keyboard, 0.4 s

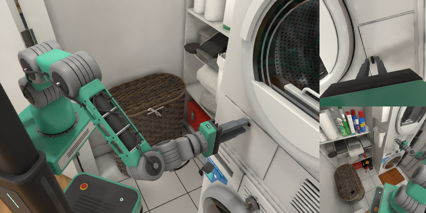R 244 563 545, 91 0 42, 0 100 0, 24. Camera 1618, -2 66 75, 100 2 0

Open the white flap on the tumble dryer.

> d9 w4
